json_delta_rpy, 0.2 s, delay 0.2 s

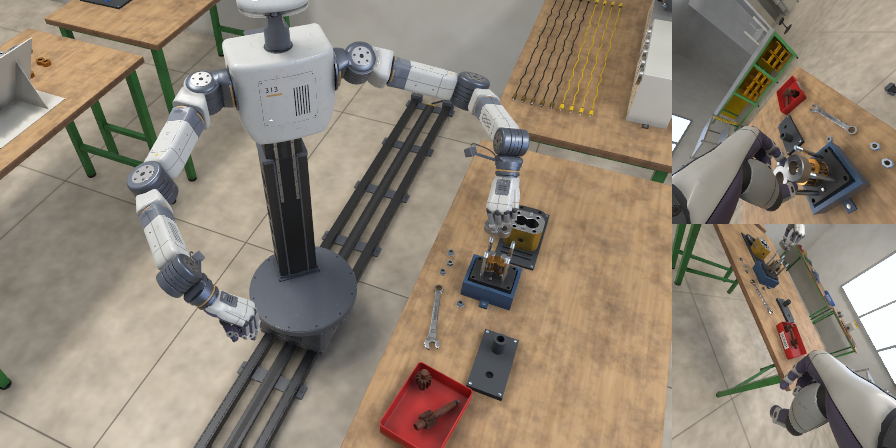R 734 -273 217, 24 -4 -97, 24 97 2, 14, tips 15 27 125, 15 68 126, 7 44 74, -10 41 66, -21 39 60. L 614 429 223, 16 14 -98, -75 66 -3, 11, tips 15 -28 125, 16 -64 125, 7 -45 63, -10 -43 56, -22 -42 51. Base. Camera 1518 -255 1372, -66 18 -73, 29 96 -3

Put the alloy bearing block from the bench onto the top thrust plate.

{"left": {"position": {"x": 3.0, "y": 0.3, "z": -15.5}, "grip": 0.00}}
